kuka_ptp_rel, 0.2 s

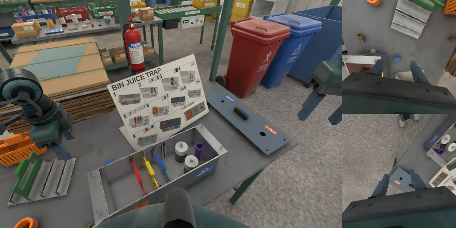R joints 104 72 -85 115 -78 105 -126, 381 -328 317, 0 0 -100, 17 99 0, 56. L joints 90 74 -95 121 -93 85 -23, 372 316 181, 0 0 -100, 94 34 0, 64. Torso joints 490. Base. Camera 111 3 572, 72 2 -69, 3 -100 0

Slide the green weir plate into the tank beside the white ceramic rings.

L: PTP_REL {A1 -0.80, A2 7.81, A3 0.58, A4 -0.51, A5 -0.22, A6 0.35, A7 -10.08}
